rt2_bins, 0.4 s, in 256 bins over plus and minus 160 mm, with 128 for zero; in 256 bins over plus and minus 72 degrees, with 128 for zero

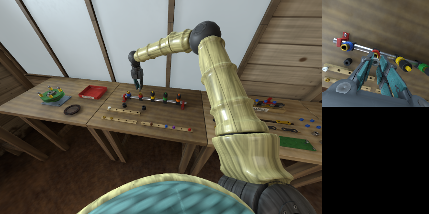R 922 -166 157, 0 0 -100, -54 -84 0, 19. Head -22 43. Camera 127 -32 666, 67 -28 -69, -38 -93 0

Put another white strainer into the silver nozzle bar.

0 128 128 119 128 128 128 222 128 128
